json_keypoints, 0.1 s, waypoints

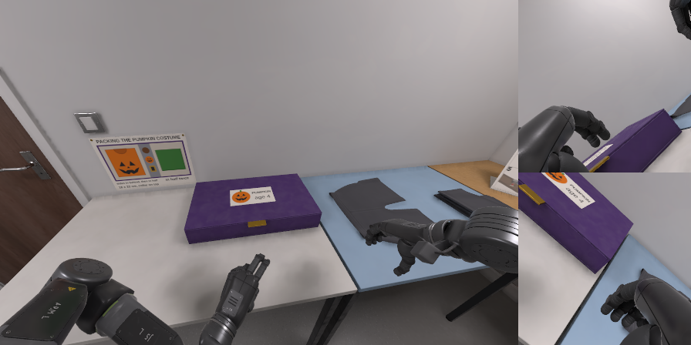R 395 -280 991, 0 0 -100, 94 34 0, 68, tips 15 6 124, 21 88 125, 4 88 126, -13 89 122, -28 91 109. L 350 34 909, 73 -29 -62, -58 22 -79, 70, tips 14 -5 124, 24 -89 125, 6 -90 126, -10 -40 66, -21 -39 59. Base. Head 6 30. Camera 101 8 1406, 84 9 -53, 10 -99 -1
{"right": {"points": [395.1, -279.9, 1110.8, 353.4, -294.9, 991.0, 435.9, -265.3, 990.6], "thumb": [14.9, 5.5, 124.2], "index": [20.9, 88.2, 125.1], "middle": [3.7, 88.2, 125.6], "ring": [-12.9, 88.6, 122.0], "little": [-27.6, 90.9, 108.6]}, "left": {"points": [262.4, 68.5, 982.6, 324.4, 43.9, 873.2, 376.4, 24.5, 943.9], "thumb": [14.5, -4.6, 124.5], "index": [23.9, -89.3, 125.5], "middle": [6.3, -89.6, 125.8], "ring": [-9.6, -39.9, 66.3], "little": [-21.2, -39.3, 59.3]}, "base": [0.0, 0.0, 0.000], "head": [0.104, 0.522]}

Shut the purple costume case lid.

{"done": true}
